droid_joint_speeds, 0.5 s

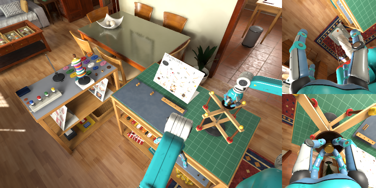R joints 14 109 -26 96 -71 77 -160, 338 -601 308, 1 0 -100, 95 -31 1, 29, tips 0 -21 123, 21 0 123, 0 21 123, -21 0 123. L joints 111 25 -65 74 -71 104 -13, 418 -12 493, 1 0 -100, 0 -100 0, 126, tips 0 73 123, 73 0 123, 0 -73 123, -73 0 123. Torso joints 557. Base. Camera 338 234 1133, 45 -48 -76, -75 -66 -2

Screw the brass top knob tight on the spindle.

[0.01, -0.02, 0.00, -0.01, -0.01, 0.01, 0.00, 0.94, 0.000, 0.011, 0.000, -0.007, 0.000, 0.000, 0.000, -0.013, 0.000, 0.013, 0.000, 0.000, 0.00, 0.00, 0.00, 0.00, 0.00, 0.00, 0.00, 0.00, 0.000, 0.000, 0.000, 0.000, 0.000, 0.000, 0.000, 0.000, 0.000, 0.000, 0.000, 0.000, 0.000, 0.000, 0.000, 0.000]
